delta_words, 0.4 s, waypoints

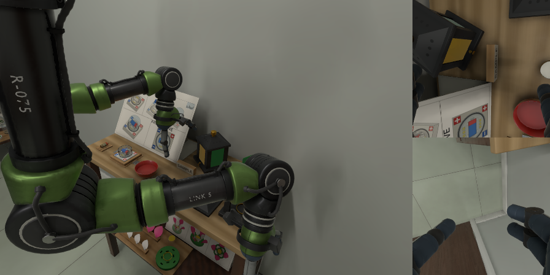R 161 511 299, 32 94 9, 58 -27 77, 59, tips 0 -39 146, 12 37 147, -12 37 147. L -73 465 731, 35 91 23, -59 40 -70, 126, tips 0 75 145, 12 -74 147, -12 -74 147. Camera 1457, 3 52 85, 100 -6 0

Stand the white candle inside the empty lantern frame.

R left 73 down 1 away 90 tipaway 11 cw 5 tipright 2 close 35t500523495i500482497m500482497 L left 111 up 19 away 5 tipaway 8 ccw 1 tipright 5
